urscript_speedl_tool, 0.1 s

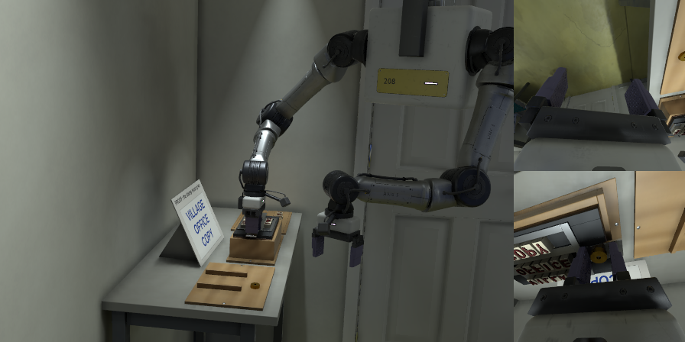R 7 517 1713, -1 100 0, -21 0 -98, 31. L 212 474 1352, 0 100 0, -79 0 62, 94. Base. Camera 612, 1 19 98, 100 -3 0

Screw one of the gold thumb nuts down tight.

speedl(in_tool([-0.008, 0.002, 0.006, -0.05, 0.04, 2.09]), a=5) # right
rq_move(254) # right
speedl(in_tool([0.000, 0.000, 0.000, 0.00, 0.00, 0.00]), a=5) # left
rq_move(0) # left
set_base([0.000, 0.000, 0.00])
